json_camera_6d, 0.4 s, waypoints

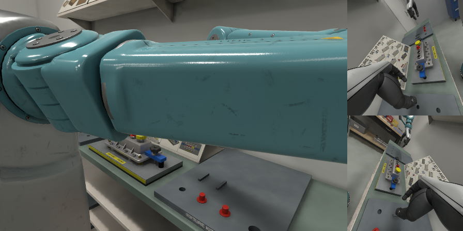R 43 39 501, -5 97 26, -33 -26 91, 14, tips 15 26 124, 15 68 126, 7 43 74. L -343 -56 874, -3 97 25, -99 -6 12, 30, tips 15 -16 124, 15 -78 125, 7 -44 74. Base. Camera 355, 4 -97 -25
{"right": {"position": [0.043, 0.039, 0.501], "rotation": [-0.944, 0.038, -0.327, -0.325, -0.257, 0.910], "gripper": 0.014, "thumb": [0.015, 0.026, 0.124], "index": [0.015, 0.068, 0.126], "middle": [0.007, 0.043, 0.074]}, "left": {"position": [-0.343, -0.056, 0.874], "rotation": [-0.128, 0.245, -0.961, -0.991, -0.063, 0.115], "gripper": 0.030, "thumb": [0.015, -0.016, 0.124], "index": [0.015, -0.078, 0.125], "middle": [0.007, -0.044, 0.074]}, "base": [0.000, 0.000, 0.000]}

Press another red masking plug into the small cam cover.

{"right": {"position": [0.070, 0.164, 0.497], "rotation": [-0.854, 0.097, -0.510, -0.518, -0.240, 0.821], "gripper": 0.014, "thumb": [0.015, 0.026, 0.125], "index": [0.015, 0.067, 0.126], "middle": [0.007, 0.044, 0.074]}, "left": {"position": [-0.343, -0.056, 0.874], "rotation": [-0.127, 0.245, -0.961, -0.991, -0.064, 0.115], "gripper": 0.029, "thumb": [0.016, -0.016, 0.124], "index": [0.015, -0.077, 0.125], "middle": [0.007, -0.044, 0.074]}, "base": [0.000, 0.000, 0.000]}
